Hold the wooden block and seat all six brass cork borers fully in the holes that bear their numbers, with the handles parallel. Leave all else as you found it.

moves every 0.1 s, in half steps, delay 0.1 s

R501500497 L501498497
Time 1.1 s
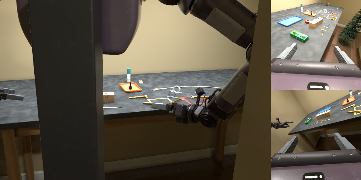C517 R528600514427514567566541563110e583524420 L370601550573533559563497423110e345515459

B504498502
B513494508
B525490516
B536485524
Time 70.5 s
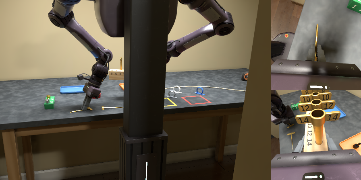C517 R491599629415553505507501600050e604520589 L436631583463591480452500587005e415514582

hold
L497500497
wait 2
L499476498e494480506
L500450500501500496500e479462507
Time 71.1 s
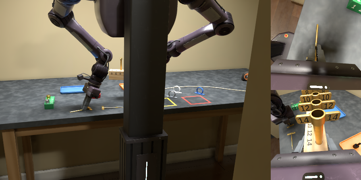C517 R491599629415553505507501600050e604520589 L436631583463591480451499587005e414514582

L504430511503504484500
L508416523507508470500
L512414536509512457500
R499496496 L518416547510516448500
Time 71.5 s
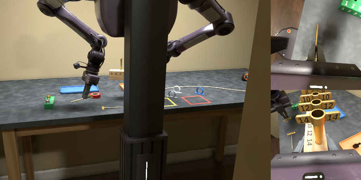C517 R491599629415553505507501600050e604520589 L437614587477596485456503590005e403502581

L523416556510516448500e420440438
L525418561510514448500e438452440
L528420566512514448500e453464446
L531422568513514449500
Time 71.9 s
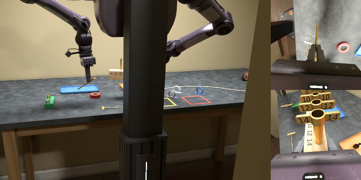C517 R491599629416553505507501600050e604520589 L442596601515599494469511595005e385488567

L533424569511514450500
L536426570510516448500
L540430569511516446500
L544438563513514445500
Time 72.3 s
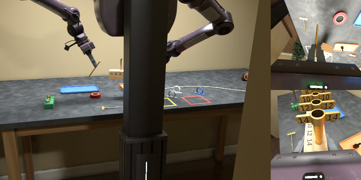C517 R491599629416553505507501600050e604520589 L450579617551586498486511598005e379485560

L549446558513514445500
L552456548511516446500
L557470538511514450500
L559484527509512457500
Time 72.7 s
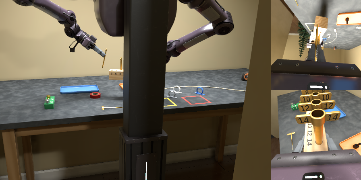C517 R491599629416553505507501600050e604520589 L461569630581558496501505600005e382491563

L554500511506506473500
L547512501503502489500
L537516496
L528514495
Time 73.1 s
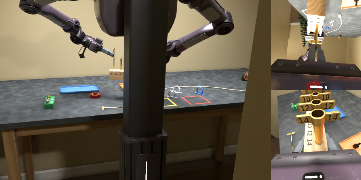C517 R491599629415553505507501600050e604520589 L472570633590543494506501600005e387500568

L513508496
hold
L499498496
hold
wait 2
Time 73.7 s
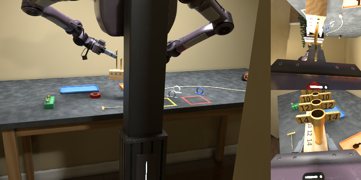C517 R491599629416553505507501600050e604520589 L475571632590544494506501600005e389501569

L501500496
L501502496502502499500
L499504496
L499504496
L499504496
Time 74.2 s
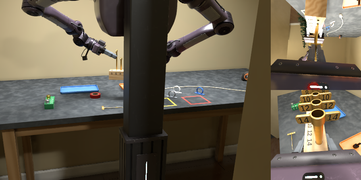C517 R491599629415553505507501600050e604520589 L475572632590543494507500600005e389502569

hold
L499500498
L501500497
L501502496
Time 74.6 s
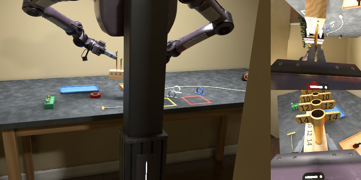C517 R491599629416553505507501600050e604520589 L475573633590543494507500600005e390502569

hold
L499500496
L499500496
L499500496
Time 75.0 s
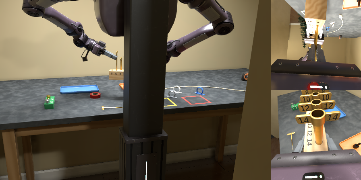C517 R491599629415553505507501600050e604520589 L475573632590543494507500600005e390502569

hold
hold
L499510498
L499522496
L501526496
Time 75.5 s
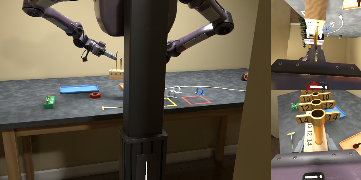C517 R491599629416553505507501600050e604520589 L475575632590543494507500600005e390503569

L501524497
L499522498500498500500
L499518496
L499512496
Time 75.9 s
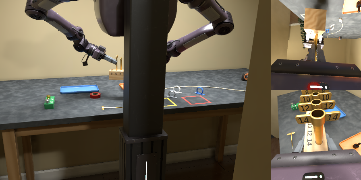C517 R491599629416553505507501600050e604520589 L475580632590543494506500600005e392506570

L499508496500500500516
hold
hold
hold
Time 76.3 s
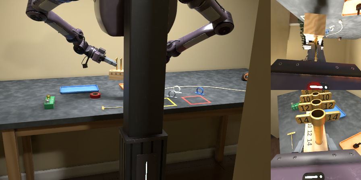C517 R491599629416553505507501600050e604520589 L475583632590543494506500600005e393507570

hold
hold
hold
hold
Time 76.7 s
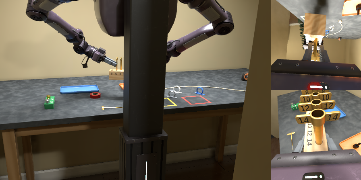C517 R491599629416553505507501600050e604520589 L475583632590543494506500600021e393507570

L478494499
L456490500504502501500
L446490495522508501500
L448494488542516501500e476472491
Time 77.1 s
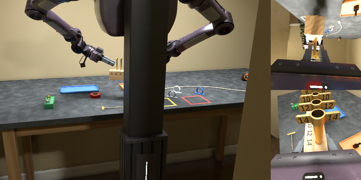C517 R491599629415553505507501600050e604520589 L471582633590543494507499600021e392505570

L461500483561524501500
L476504478575530505500
L486510477580530507500
L490512476580530507500
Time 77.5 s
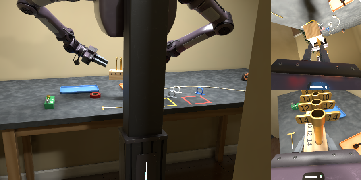C517 R491599629416553505507501600050e604520589 L462582630588547499524457587021e386499566

L492514471581530509500
L494516468582530511500
L496520463580532512500e483502474
L499524460578532514500e484514470
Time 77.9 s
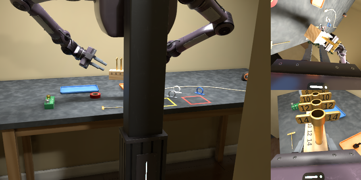C517 R491599629416553505507501600050e604520589 L460585624586551509544419539021e381495561

L502530455577532517500e485520467
L503530453578534518500e486524465
L506534448578536520500e488528464
L508540442577538523500e492526471
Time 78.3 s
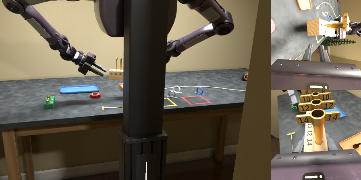C517 R491599629416553505507501600050e604520589 L460592615583553519556421476021e377499552

L511548439573542524500e498526480
L513554439570548525500e504532488
L515560438565554525500e510532499
L515564442560556522500e516532510
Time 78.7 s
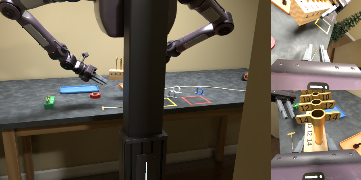C517 R491599629416553505507501600050e604520589 L463602602580555523550460423021e376505547

L511566452547548516500
L510564465532538508500
L504554482516522505500
L502538493
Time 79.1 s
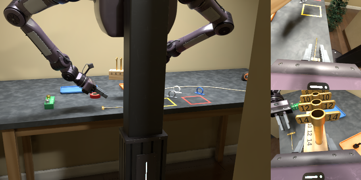C517 R491599629416553505507501600050e604520589 L465617592580558515520497402021e380512550

L501520496
L499504498
hold
hold
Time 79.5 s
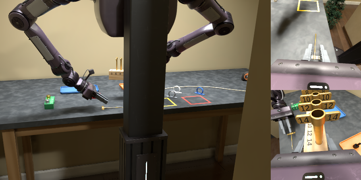C517 R491599629416553505507501600050e604520589 L466623592580559513517500401021e383515552

L504512499
L509524501
L509524501
L506522500
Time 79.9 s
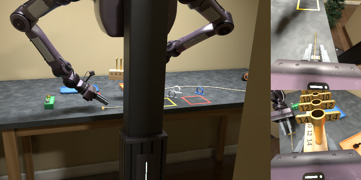C517 R491599629416553505507501600050e604520589 L466625592580559513517499401021e384517553

L504520499
L501518497
L501510497
hold
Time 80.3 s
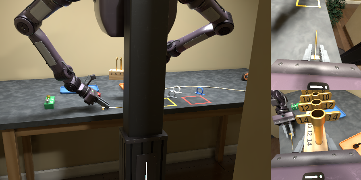C517 R491599629416553505507501600050e604520589 L467630592580559513517499401021e387521554

hold
L499500498500500500479
hold
hold
hold
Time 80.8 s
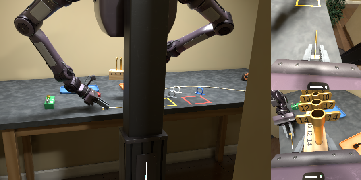C517 R491599629416553505507501600050e604520589 L467630592580558513517500401020e387521554

hold
hold
L501500496
hold
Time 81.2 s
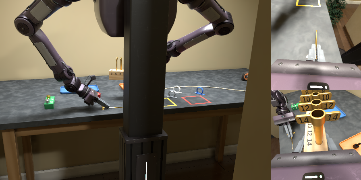C517 R491599629416553505507501600050e604520589 L467630593580559513517500401004e387521554

hold
hold
L499478492
L497452486496496501500
L492428477483480499500
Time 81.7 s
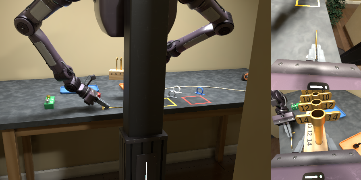C517 R491599629416553505507501600050e604520589 L467629592580559513517499401004e386520553

L487416466465462497500e445450436
L482414477450448495500e451458423
L479418492439440495500
L478420509437438495500
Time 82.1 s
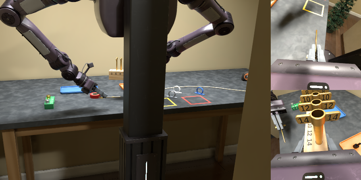C517 R491599629416553505507501600050e604520589 L464612587576562519542476413004e375509540

L478420524437438495500
L479420532435436496500
L479420539435436496500
L481424544435436496500
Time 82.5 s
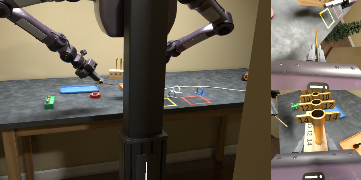C517 R491599629416553505507501600050e604520589 L459594591568570522572442463004e370500531

L483428550435436496500
L487432555435436496500e506476551
L490436560435436496500
L496442565436436498500
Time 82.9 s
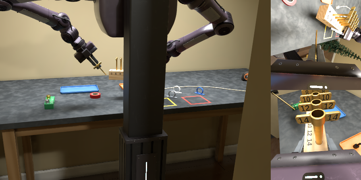C517 R491599629416553505507501600050e604520589 L455578602560578517572438531004e370494536

L502450565436434498500
L511460564435434496500
L517468564437436495500
L528480565444444497500
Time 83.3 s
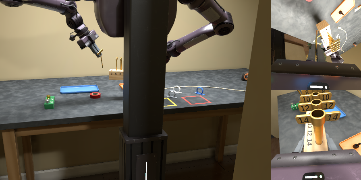C517 R491599629416553505507501600050e604520589 L455567617556582506540466585004e375492552

L538494563453454499500
L539504548472470499500
L537512530489486499500e537504542
L530514509
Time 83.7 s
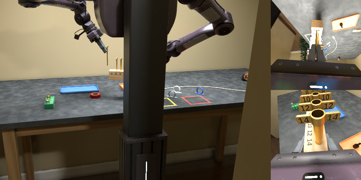C517 R491599629416553505507501600050e604520589 L462565631557582497508498600004e386494568

L527512498
L515508493
L503502497
hold
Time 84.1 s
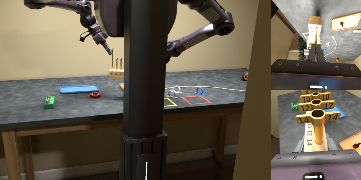C517 R491599629416553505507501600050e604520589 L468568633557582497506500600004e390495572

hold
L499508496
L499516496499502498500
L499514496
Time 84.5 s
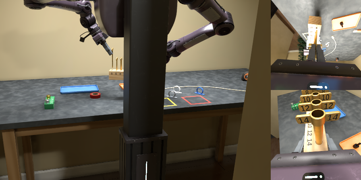C517 R491599629416553505507501600050e604520589 L468569633557582497506499600004e390495572

L499506496500500500500
L499502496
L499502496
hold
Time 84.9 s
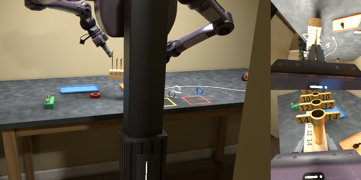C517 R491599629416553505507501600050e604520589 L468571633558582496506500600004e391496572

L499500498
L499500496
hold
L499500496
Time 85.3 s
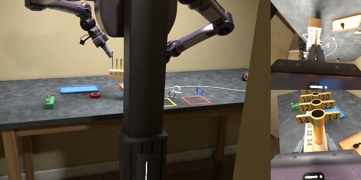C517 R491599629416553505507501600050e604520589 L468572633558582496506500600004e391497572

L499502496
hold
hold
hold
L499510498
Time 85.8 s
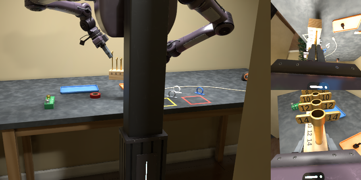C517 R491599629416553505507501600050e604520589 L468572633558582496506500600004e391497572

L499520496
L499526496
L499526496
L499522496
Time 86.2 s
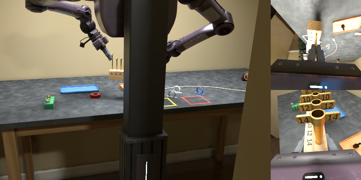C517 R491599629416553505507501600050e604520589 L468576633558582496506500600004e391499572

L499516496
L499512496
L499510496500500500515
hold
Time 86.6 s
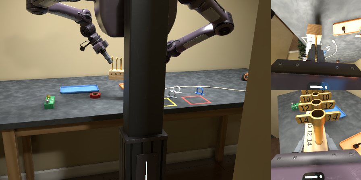C517 R491599629416553505507501600050e604520589 L468581633558581496506500600004e392501572

hold
hold
hold
hold
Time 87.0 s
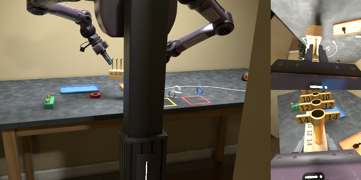C517 R491599629416553505507501600050e604520589 L468581633558581496506500600019e392501573

hold
hold
L478488499
R500500494 L455476498
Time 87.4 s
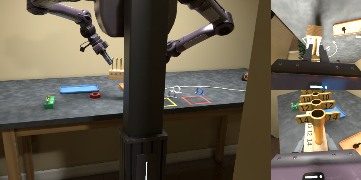C517 R491599629416553505507501600050e604520589 L468581633558582496506500600019e392501573

R505514477501494502500 L441470486
R501528460501488502500 L437472475
R468536449501484502500 L446476471
R431536449501482502500 L462484475
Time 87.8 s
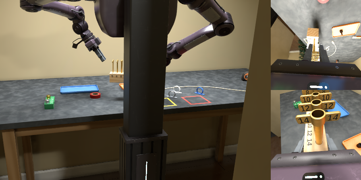C517 R492603625415553502502501600050e604521589 L456576631558582497506500600019e386497567

R408532459500482500500 L479492486
R402532471500484500500
R401534482501486502500
R406536485501488502500
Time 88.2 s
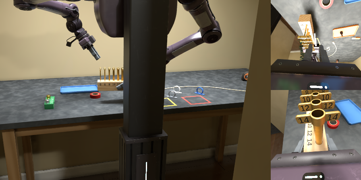C517 R474611616416553490489501599050e589532594 L451574628558581497506500600019e383496563

R421532490 L503498495
R439528495501498502500
R468528498501498502500
R489530499
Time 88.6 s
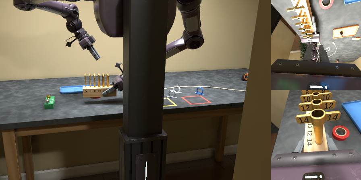C517 R455620615416553485483501598050e571539597 L451574628558581496506500600019e383496563

R502532499
R504528499
R502518499
R501510497500500500525
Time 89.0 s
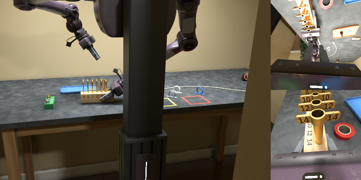C517 R454626614417553484482501598050e565542597 L451574628558581496506500600019e383496563

R501504496
hold
hold
hold
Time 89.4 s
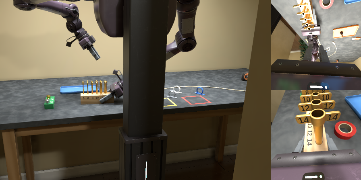C517 R453629615417553485482500598050e563542597 L451574628558581496506500600019e383496563

hold
hold
hold
hold
